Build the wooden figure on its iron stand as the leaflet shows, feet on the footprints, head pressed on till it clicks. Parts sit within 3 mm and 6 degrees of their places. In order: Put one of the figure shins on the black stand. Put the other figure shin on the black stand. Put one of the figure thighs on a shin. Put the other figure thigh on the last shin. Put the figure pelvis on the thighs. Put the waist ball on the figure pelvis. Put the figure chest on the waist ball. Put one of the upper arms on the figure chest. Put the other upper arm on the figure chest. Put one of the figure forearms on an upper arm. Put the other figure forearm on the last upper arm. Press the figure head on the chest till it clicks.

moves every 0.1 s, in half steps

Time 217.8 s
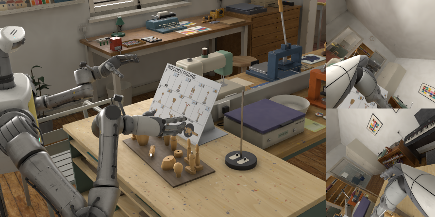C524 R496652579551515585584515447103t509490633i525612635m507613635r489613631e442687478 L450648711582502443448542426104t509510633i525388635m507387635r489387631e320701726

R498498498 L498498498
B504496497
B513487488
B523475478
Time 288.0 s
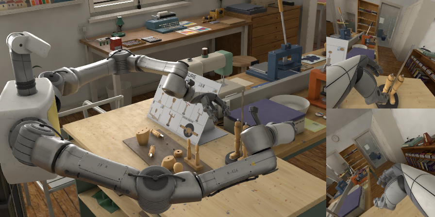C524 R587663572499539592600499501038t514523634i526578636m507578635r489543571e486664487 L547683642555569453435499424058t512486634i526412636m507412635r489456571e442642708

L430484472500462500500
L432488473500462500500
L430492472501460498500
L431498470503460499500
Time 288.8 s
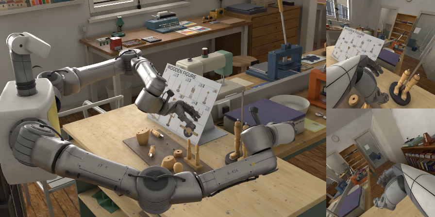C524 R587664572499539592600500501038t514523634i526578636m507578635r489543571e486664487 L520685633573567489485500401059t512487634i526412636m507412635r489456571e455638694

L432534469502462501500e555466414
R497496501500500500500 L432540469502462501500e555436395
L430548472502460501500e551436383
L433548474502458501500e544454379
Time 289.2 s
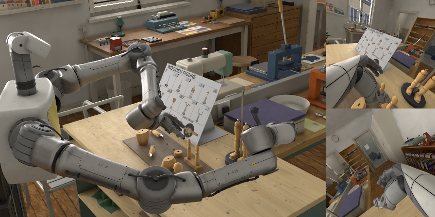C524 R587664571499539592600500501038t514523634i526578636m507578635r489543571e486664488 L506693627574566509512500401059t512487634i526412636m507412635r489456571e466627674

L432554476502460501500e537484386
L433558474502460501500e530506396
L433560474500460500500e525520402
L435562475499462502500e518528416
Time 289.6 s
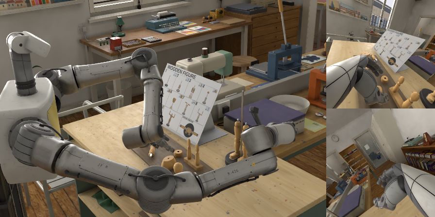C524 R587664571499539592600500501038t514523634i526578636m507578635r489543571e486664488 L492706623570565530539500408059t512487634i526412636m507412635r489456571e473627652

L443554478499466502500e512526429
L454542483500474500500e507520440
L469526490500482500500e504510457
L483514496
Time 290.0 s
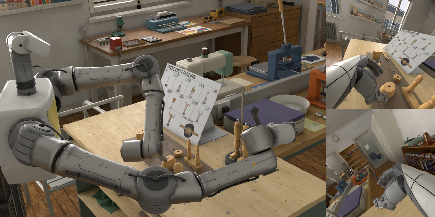C524 R587664571499539592600500501038t514523634i526578636m507578635r489543571e486663488 L484713620564565541554500416059t512487634i526412636m507412635r489456571e474631639

hold
hold
hold
L512518508t500497500i500503500m500503500e500492486
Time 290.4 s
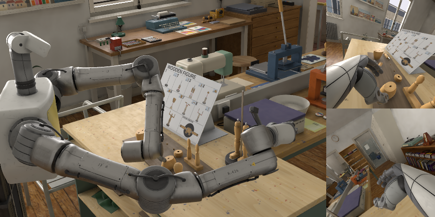C524 R587664571499539592600500501038t514523634i526578636m507578635r489543571e486663488 L484714620563566541554500416059t512487634i526412636m507412635r489456571e474631639

L525536516t500494500m500502500r500500499e499486476
L528540520t500498500i500501500m500501500r499500500e499490476
L524534518i500501500m500501500r500500501e500502488
L521528516t500501500r500500501
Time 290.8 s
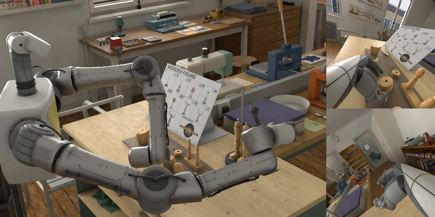C524 R587664571499539592600500501038t514523634i526578636m507578635r489543571e486663488 L490722624564565541554500416054t513484634i526414636m507414635r489457572e474630634

L516526515
L508516510
hold
hold
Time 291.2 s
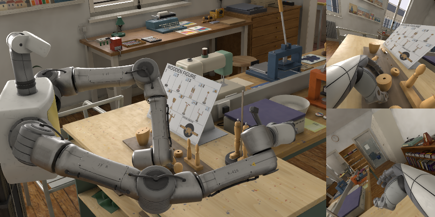C524 R587664571499539592600500501038t514523634i526578636m507578635r489543571e486663488 L492725625563565541554500416053t513484634i526415636m507415635r489457572e475632635

Lt500498500i500502500m500502500
L499498502t501495500i500505500m500505500
Li500505500m500505500
Lt501495500i500506500m500505500
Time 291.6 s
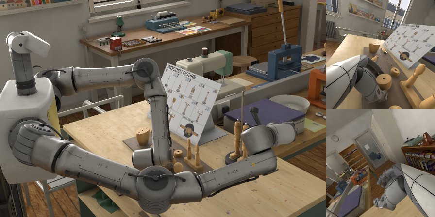C524 R587664571499539592600500501038t514523634i526578636m507578635r489543571e486663488 L492725625563566541554500416044t514480634i526420636m507419635r489457572e475632635

Lt501496500i500506500m500505500
Lt500501500i500501500m500501500
Lt500493499i500503499m500503499r500500499
Lt501485497i499506498m500505498r500500497
Lt502480496i499509498m500508497
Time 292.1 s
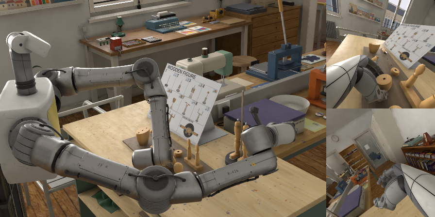C524 R587664571499539592600500501038t514523634i526578636m507578635r489543571e486663488 L492725625563566541554500416041t514479634i526422635m507421635r489456571e475632635

Lt501481496r500500497
Lt501481496i499510498m500509498r500500497
Lt501481496r500500497
Lt501481496r500500497
Lt501481496r500499497
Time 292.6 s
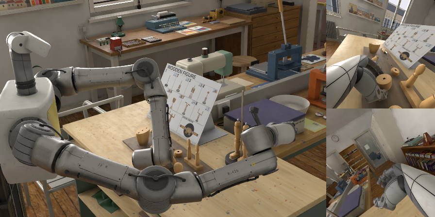C524 R587664571499539592600500501038t514523634i526578636m507578635r489543571e486663488 L492725625563566541554500416040t514478634i526422635m507421635r489456565e475632635

Lt501481496r500499497
Lt501481496r500499497
L498498503t501481496r500499497
Lt501481496
Lt501481496r500499499
Lt501481496r500499499
Lt501481496
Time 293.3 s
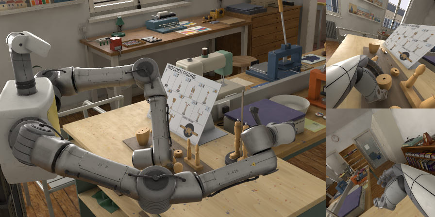C524 R587664571499539592600500501038t514523634i526578636m507578635r489543571e486663488 L492725625563566541554500416040t514478634i526422635m507421635r489454561e475632635

L499486502t501481496
L499464502500502500500t501481496
L503444502500508500500t501481496
L511434502500518500500t501482496m499511497
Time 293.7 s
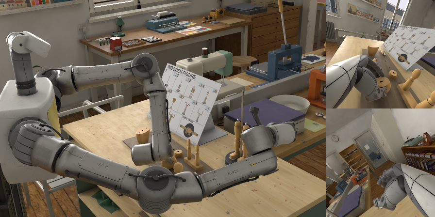C524 R587664571499539592600500501038t514523634i526578636m507578635r489543571e486663488 L493719625564566539552500415023t516467632i525430634m507426634r489454560e474626636

L519432503500526500500t500490497i499505499m499508498
L524430503500534500500t499495499i500505500m500505499
L526434504500536500500t498512504i501494502m500496503r500503511
L517456504500522500500t498510504i501496502m501498503
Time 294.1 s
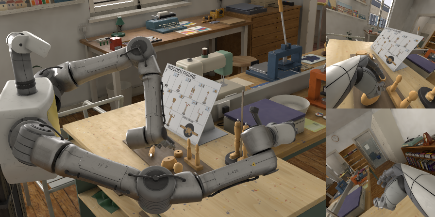C524 R587664571499539592600500501038t514523634i526578636m507578635r489543571e486663488 L498705625571566524531500405011t517460631i525433634m507433633r489455562e470611640

L504484500500508500500t499505503i501500501m500501502
Lt500498501i500503500
Lt501496501i500504500m500505500
Lt501496500i500503500m500505500
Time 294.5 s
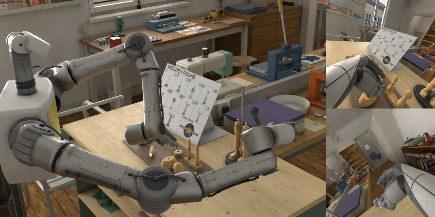C524 R587664571499539592600500501038t514523634i526578636m507578635r489543571e486663488 L499703625572566521528500404015t516465634i526433635m507434635r489457571e470608641

Lt501496500i500503500m500505500
Lt501496500i500504500m500505500
Lt501496500m500505500
Lt501496500i500504500m500505500
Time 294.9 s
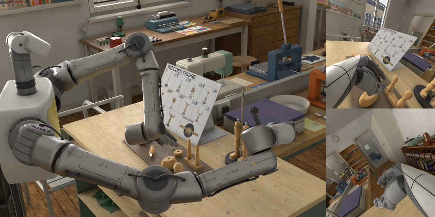C524 R587664571499539592600500501038t514523634i526578636m507578635r489543571e486663488 L499703625572566521528500404005t517460634i526437635m507441635r489457571e470609641

Lt501496500i500504500m500505500
Lt500501500i500501500m500498500
L485508498500496500500t499506500i500496500m500491500
L468520491500490500500t498510500i500491500m500488500
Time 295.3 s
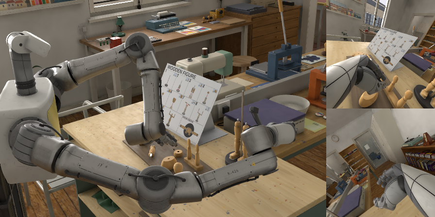C524 R587664571499539592600500501038t514523634i526578636m507578635r489543571e486663488 L498704625572566522529500404004t517459634i526439635m507440635r489457571e470609641

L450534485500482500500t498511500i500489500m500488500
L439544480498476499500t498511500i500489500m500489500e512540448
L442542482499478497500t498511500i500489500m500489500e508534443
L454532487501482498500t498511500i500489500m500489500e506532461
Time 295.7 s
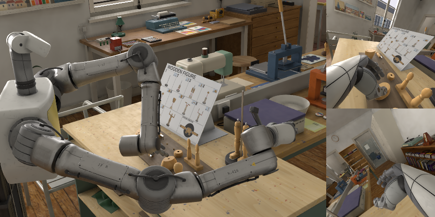C524 R587664571499539592600500501038t514523634i526578636m507578635r489543571e486663488 L487712621569565532542500409032t515473634i526425635m507425635r489457571e472617631

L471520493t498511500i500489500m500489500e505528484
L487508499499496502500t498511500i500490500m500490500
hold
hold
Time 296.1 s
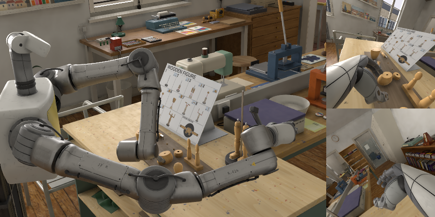C524 R587664572499539592600500501038t514523634i526578636m507578635r489543571e486663488 L484715620567566535546500411057t513486634i526412635m507412635r489457571e473620629

hold
L496498514497498505500
L492496528492496512500
L489496540491494518500
